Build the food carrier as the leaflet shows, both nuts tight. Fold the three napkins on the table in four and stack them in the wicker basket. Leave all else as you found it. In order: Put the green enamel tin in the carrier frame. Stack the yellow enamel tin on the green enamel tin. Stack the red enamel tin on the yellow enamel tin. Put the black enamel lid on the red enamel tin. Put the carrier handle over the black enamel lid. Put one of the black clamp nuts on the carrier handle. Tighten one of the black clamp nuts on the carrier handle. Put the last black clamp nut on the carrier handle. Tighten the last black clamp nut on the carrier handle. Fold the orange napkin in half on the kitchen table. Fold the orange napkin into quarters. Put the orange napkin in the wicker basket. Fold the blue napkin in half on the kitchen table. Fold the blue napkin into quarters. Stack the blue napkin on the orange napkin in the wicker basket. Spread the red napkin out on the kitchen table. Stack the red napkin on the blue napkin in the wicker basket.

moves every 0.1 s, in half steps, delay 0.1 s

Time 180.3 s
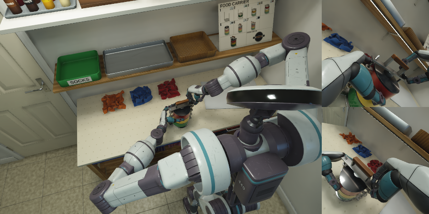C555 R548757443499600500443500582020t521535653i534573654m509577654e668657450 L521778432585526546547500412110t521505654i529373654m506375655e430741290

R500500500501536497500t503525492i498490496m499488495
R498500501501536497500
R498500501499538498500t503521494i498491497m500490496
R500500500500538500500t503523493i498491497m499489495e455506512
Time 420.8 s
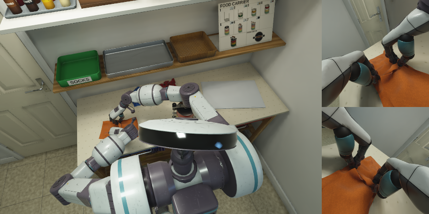C555 R411806433496600499406496465000t522550651i530568654m506570653e538714420 L414806404492597522599510491000t518443653i531439655m506436653e374752301

L500488500t503516501i498486501m500480503
L501492502t502531502i497471501m500474503
Lt503530502m500479502
L501500502497500499500t501525501i499478500m500487499
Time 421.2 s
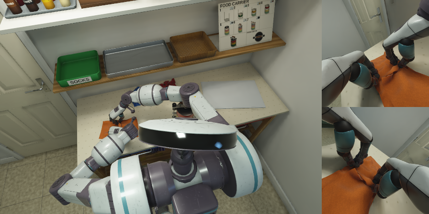C555 R411806433496600499406496465000t522550651i530568654m506570653e538714420 L414804404492597522599510491009t520454653i531428655m505420656e374752301

Lt500512499i499490499m500493498
L499498503497498499500
L501498502497498497500
L501500502497500497500i500499500
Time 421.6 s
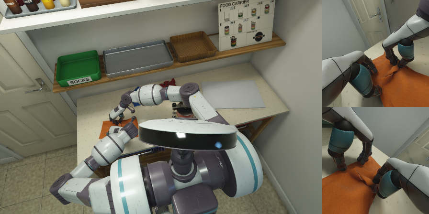C555 R411806433496600499406496465000t522550651i530568654m506570653e538714420 L414804404492598521599510491049t521477654i530407655m505407655e374752301

L501500502497500499500
L501500502497500499500
hold
hold
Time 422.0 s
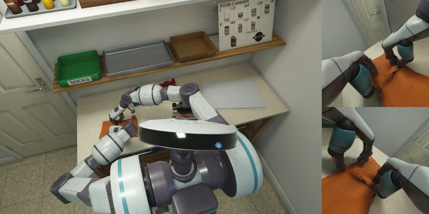C555 R411806433496600499406496465000t522550651i530568654m506570653e538714420 L415803404494598519599508491052t521478653i530406655m505406654e375752302

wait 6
L499508503
L499514503499500503500
L499516503
L501512502
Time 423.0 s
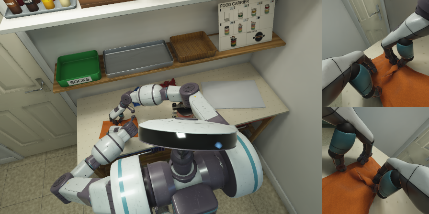C555 R411806433496600499406496465000t522550651i530568654m506570653e538714420 L415805404493598518599508491052t521478653i530406655m505406654e375753302

L500510500
L500508500
L498508501
Lt500499500i500502500m500502500
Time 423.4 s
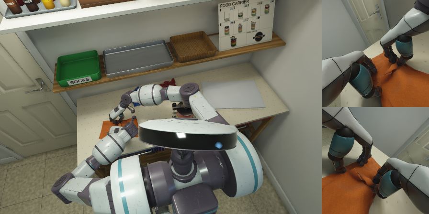C555 R411806433496600499406496465000t522550651i530568654m506570653e538714420 L415806404493598518599508491052t521478653i530406655m505406654e375753302

Lt500497500i500503500m500501500
L496508501t501493499i500505499m500502499
Lt501487498i500508498m500503499
L494508500501500504500t501486498i500507499m500504499e497496503
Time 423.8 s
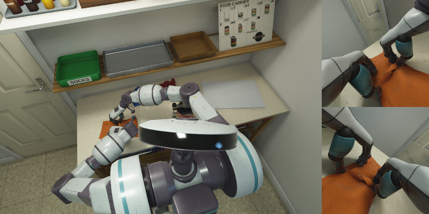C555 R411806433496600499406496465000t522550651i530568654m506570653e538714420 L415806405494598518599508491048t521477653i529410654m506408654e375753302

Lt502481497i500509499m500506500
L492506501t501482496i500509498m500506499
L494504500499498503500t501487497i500508498m500506499
L496502501t500495499i500505499m500505499
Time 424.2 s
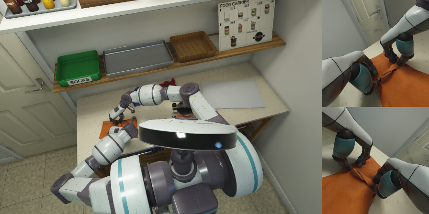C555 R411806433496600499406496465000t522550651i530568654m506569653e538714421 L414807405493598519599509491023t523459650i529419653m506413653e375752302

L496502501501500504500t499504502i500499501m500502501
Lt499510503i500495502m500499501
Li500496502m500499501
L498502501499500503500t499506502m500500501
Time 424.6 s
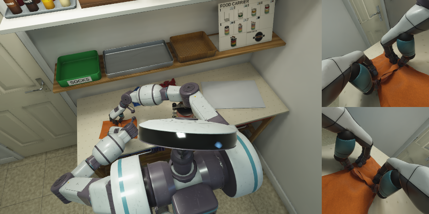C555 R411806433496600499406496465000t522550651i530568654m506569653e538714421 L413807405490598519599511492020t522459651i529420653m506417653e375753302

L496504501t499503502
Lt499501501i500502500
Lt500500501m500502500
Li500502500
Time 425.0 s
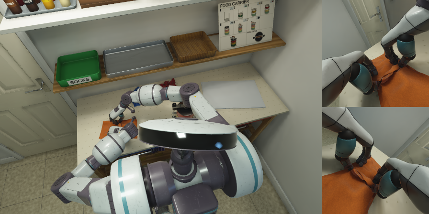C555 R411806433496600499406496465000t522550651i530568654m506570653e538714420 L413807405490598518599512492022t522461652i529420654m506417654e375752303

hold
L498506501t499501500
Lt499502500
L498506501501500502500
L498506501t499501500m500501500
L496506501499500503500t500498500i500502500m500502500
L496506501499500504500t500493499i500505499m500503500
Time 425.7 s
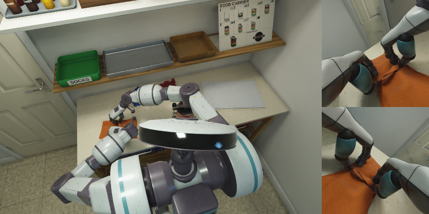C555 R411806433496600499406496465000t522550651i530568654m506569653e538714420 L413807405489598519599512492020t522461652i529421654m506419654e375752303

L496508501t501486497i500509498m500505499
L494508500t502479494i500513496m500507498
L490506502t501481494i500511497m501507498
Li500508497m501506498
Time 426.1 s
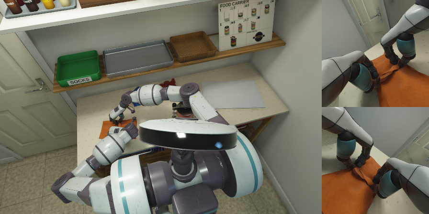C555 R411806433496600499406496465000t522550651i530568654m506569653e538714420 L412807405487597519599514492003t523450650i529430652m506424653e375753303

Lt501488496i500509497m500505499
Lt501494498i500507498
Lt501500500i500503499m500500501
Lt500503501i500502500
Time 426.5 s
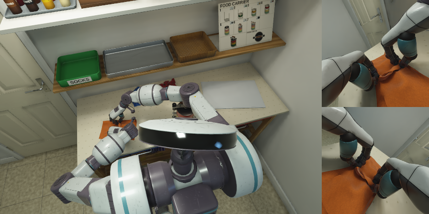C555 R411806433496600499406496465000t522550651i530568654m506569653e538714421 L411807405487597519599514492000t522445649i530431652m506430652e375752302

Lm500499502
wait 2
Lt501496499i500504499
Lt501494498i499506498m500501499
Lt502491497i499507497m500502499
Lt502489497i499509497m500503499
hold
Lt503487495i500511496m500503499
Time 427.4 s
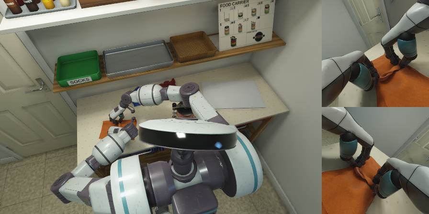C555 R411806433496600499406496465000t522550651i530568654m506569653e538714420 L411807405487597519599515492000t521445649i529432653m506432652e375752303

Lt503486494i500513495m500504499
Lt503486494
hold
hold
Lt503486494i499513495
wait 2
R501504502 L500498500m500502499
R501500502e497490503 L500494500
